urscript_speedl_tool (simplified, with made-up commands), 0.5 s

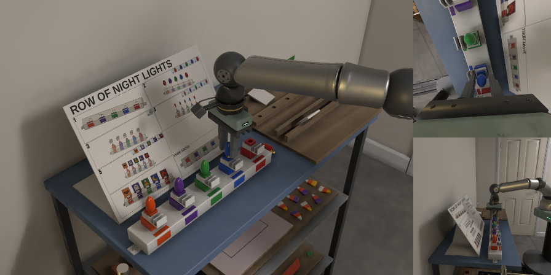R 52 740 927, 0 100 0, -60 0 80, 30. Base. Camera 1703, 0 61 80, 100 0 0

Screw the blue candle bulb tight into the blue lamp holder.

speedl(in_tool([0.001, -0.001, 0.002, 0.00, -0.01, -2.15]), a=5)
rq_move(184)
set_base([0.000, 0.000, 0.000])
